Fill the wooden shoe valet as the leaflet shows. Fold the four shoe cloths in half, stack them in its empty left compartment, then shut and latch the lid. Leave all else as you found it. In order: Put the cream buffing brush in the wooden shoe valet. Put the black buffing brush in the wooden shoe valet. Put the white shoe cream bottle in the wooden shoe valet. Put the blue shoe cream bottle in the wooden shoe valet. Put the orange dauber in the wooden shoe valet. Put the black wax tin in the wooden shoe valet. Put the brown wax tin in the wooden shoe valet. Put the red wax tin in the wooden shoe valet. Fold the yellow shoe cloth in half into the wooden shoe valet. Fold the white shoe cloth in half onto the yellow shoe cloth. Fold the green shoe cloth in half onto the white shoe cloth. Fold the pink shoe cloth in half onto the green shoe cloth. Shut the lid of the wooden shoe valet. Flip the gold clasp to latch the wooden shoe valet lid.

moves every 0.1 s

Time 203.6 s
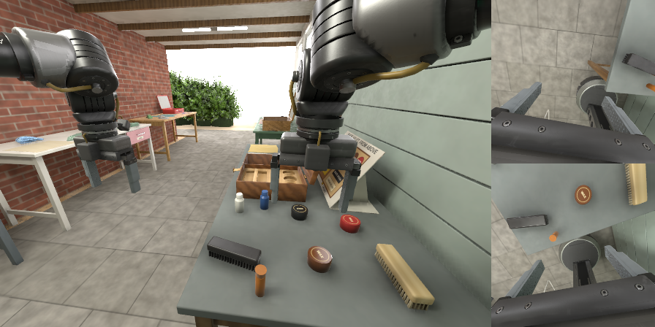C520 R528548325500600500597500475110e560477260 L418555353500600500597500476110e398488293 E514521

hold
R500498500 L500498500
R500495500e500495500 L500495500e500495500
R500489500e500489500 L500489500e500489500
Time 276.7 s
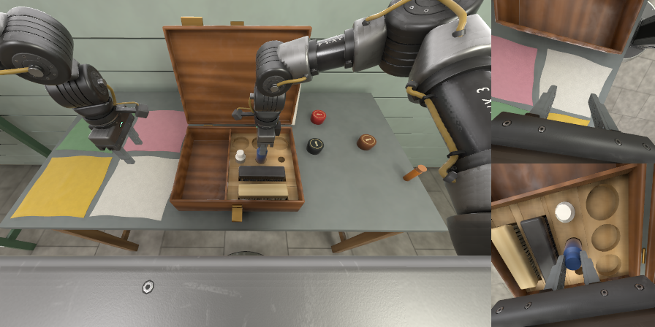C557 R514629348500600500501500600026e566531331 L418610332500600501499501400058e370518302 E500557

R500513500
R500513500
R500513500
R500512500
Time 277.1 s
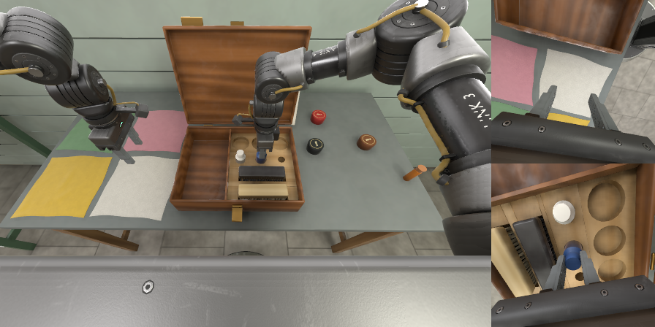C557 R514635348500600500501500600026e565535332 L418610332500600501499501400058e370518302 E500557

R501509500
R501507500
hold
hold
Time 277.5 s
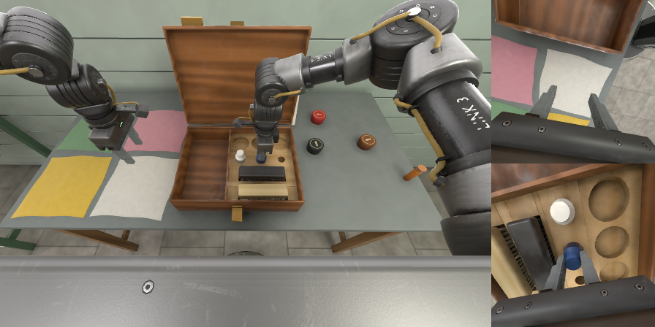C557 R514637348500600500501500600026e565538332 L418610332500600501499501400058e370518302 E500557

hold
R500500500500500500518
hold
hold
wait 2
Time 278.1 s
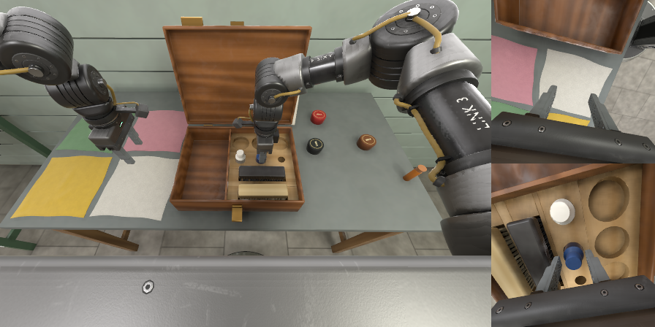C557 R514637348500600500501500600044e565538332 L418610332500600501499501400058e370518302 E500557

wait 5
R500494499
R500486499
R501475500e502479497
R505468499
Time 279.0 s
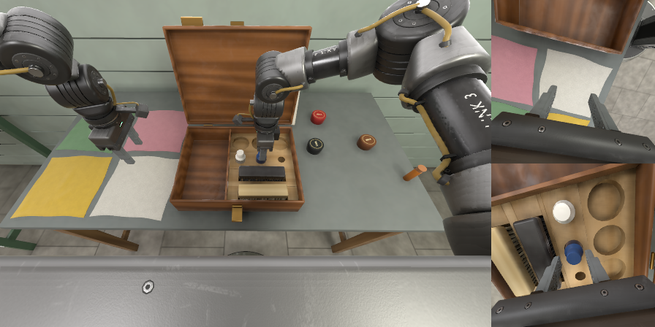C557 R514634348500600500501500600044e566534332 L418610332500600501499501400058e370518302 E500557

R521470498
R538479496
R553489496
R558497495500500500503
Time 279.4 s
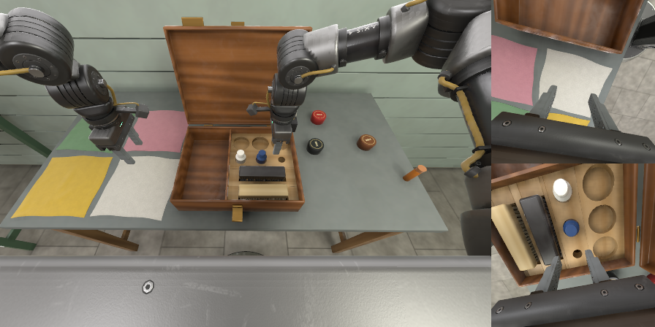C557 R527623347500600500501500600044e580526329 L418610332500600501499501400058e370518302 E500557

R559500494e552495486
R558500494e550495483
R556500494e548497481
R558500495e549499478
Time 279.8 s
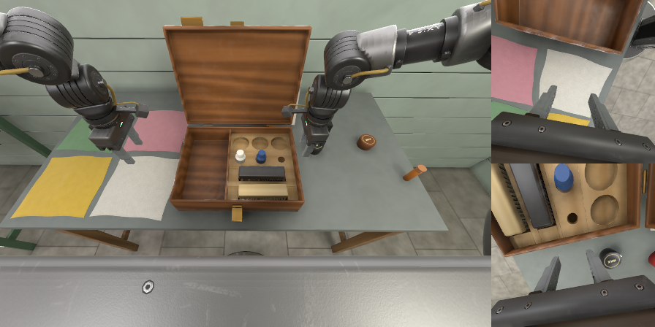C557 R548623345500600500501500600047e601525322 L418610332500600501499501400058e370518302 E500557

R558501495e547501476
R559501495e545501473
R558500494e543502471
R558500494e540502470
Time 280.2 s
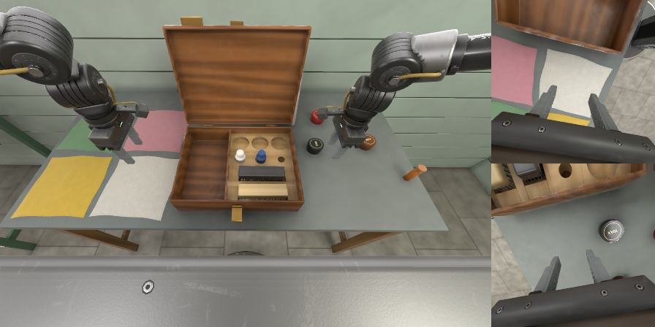C557 R575623342500600500501500600047e620525311 L418610332500600501499501400058e370518302 E500557

R558500494
R558500495500500500503
R558501495e534513467
R558500495
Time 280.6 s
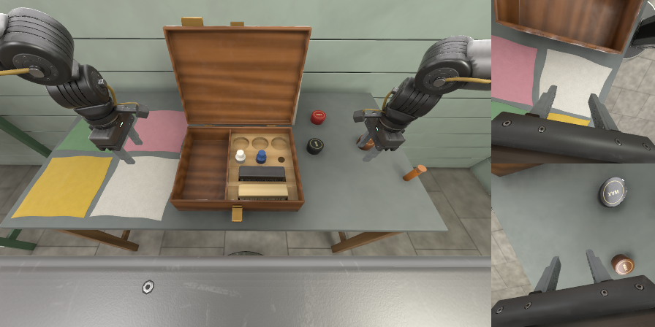C557 R599623340499600500501500600050e635528298 L418610332500600501499501400058e370518302 E500557

R557501494
R558500495
R558500495
R557500495
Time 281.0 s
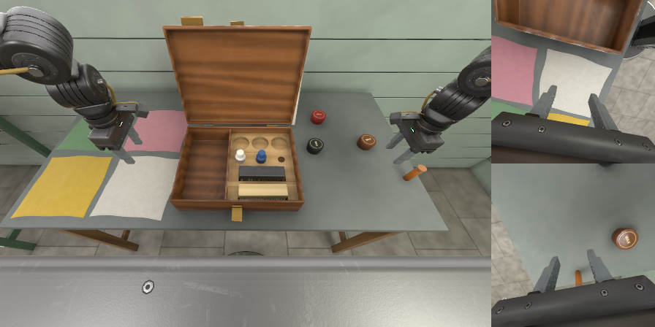C557 R622623338499600500501500600050e645532285 L418609332500600501499501400058e370518302 E500557

R558501494
R557501495e509503484
R553505495
R546509496
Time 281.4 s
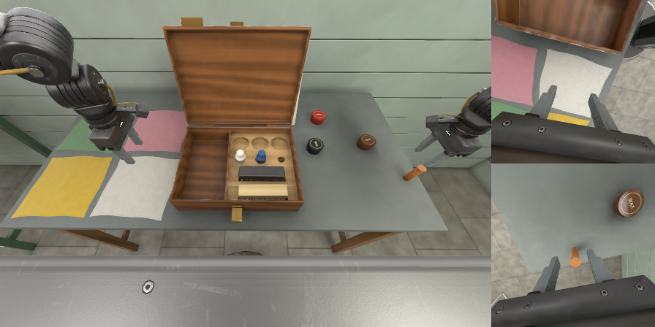C557 R645624335499600500501500600050e649535278 L418610332500600501499501400058e370518302 E500557

R531516498e503515498
R518521499e501515502
R507520499
R503515500
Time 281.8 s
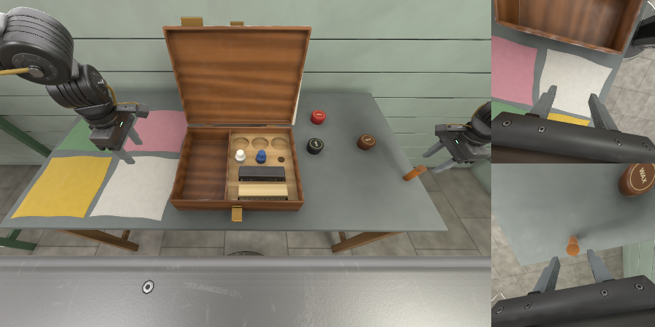C557 R655631334499600500501500600050e649539278 L418610332500600501499501400058e370518302 E500557

R501507500
hold
R500500500
hold
hold
